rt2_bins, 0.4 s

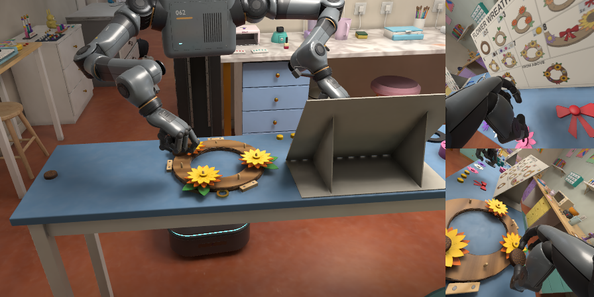R 662 -126 95, 0 0 -100, 52 85 0, 18, tips 17 23 107, 26 69 109, 6 45 63, -14 42 56. L 524 378 87, 0 0 -100, -82 -58 0, 12, tips 17 -26 107, 26 -66 109, 6 -43 75, -13 -41 67. Base. Camera 1541 -133 603, -86 13 -49, 16 99 -2

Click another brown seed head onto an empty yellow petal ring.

0 155 169 126 128 128 128 248 128 128 128 128 128 128 128 128 128 128 128 128 128 128 128 128 128 128 222 128 128 128 128 128 128 128 128 128 128 128 128 128 128 128
